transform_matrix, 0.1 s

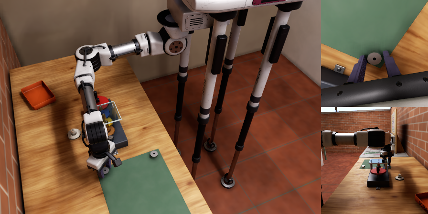R 621 386 871, 0 0 -100, 67 74 0, 38. Base. Camera 592 1016 1850, -20 -66 -73, -96 28 1
matrix: -0.739 0.674 0.003 0.621 0.674 0.739 0.002 0.386 0.000 0.004 -1.000 0.871; gripper: 0.038
base: 0.000 0.000 0.000

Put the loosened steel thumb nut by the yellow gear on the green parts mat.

matrix: -0.740 0.672 0.003 0.620 0.672 0.740 0.003 0.386 0.000 0.004 -1.000 0.871; gripper: 0.041
